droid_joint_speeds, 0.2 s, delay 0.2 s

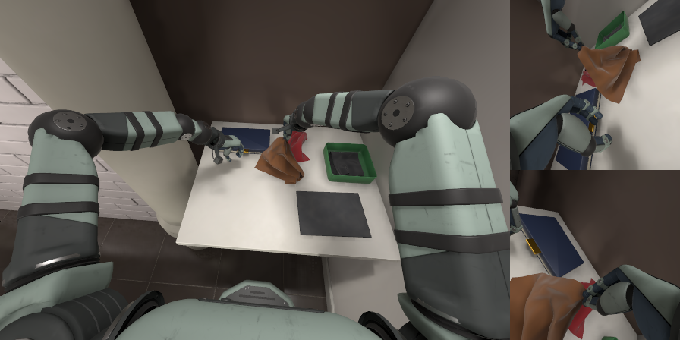R joints 122 -3 20 76 14 -9 -9, 650 -70 158, -1 0 -100, 98 18 -1, 0, tips 12 33 105, 20 40 105, 5 41 106, -8 36 47. L joints 106 29 46 84 18 -9 -72, 595 124 91, 0 -1 -100, -69 72 0, 27, tips 13 -20 104, 20 -59 105, 5 -59 105, -8 -33 56. Torso joints 787. Base. Head 5 54. Camera 129 7 670, 58 5 -82, 8 -100 0

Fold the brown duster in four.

[0.06, 0.01, 0.00, 0.00, 0.02, -0.07, 0.01, 1.00, 0.000, 0.000, 0.000, 0.000, 0.000, 0.000, 0.000, 0.000, 0.000, 0.000, 0.000, 0.000, 0.00, 0.00, 0.00, 0.00, 0.00, 0.00, 0.00, 0.67, 0.000, 0.000, 0.000, 0.000, 0.000, 0.000, 0.000, 0.000, 0.000, 0.000, 0.000, 0.000, 0.000, 0.000, 0.000, 0.00, 0.00, 0.00]
